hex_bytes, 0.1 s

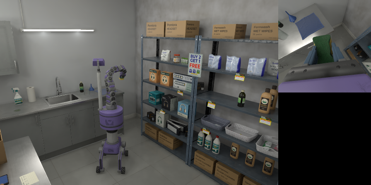R -290 738 3235, -22 69 69, 95 0 31, 46. Base. Camera 2003, 0 30 96, 100 0 0

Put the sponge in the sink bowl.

7FB8127FD80080080085E86E97D8CB
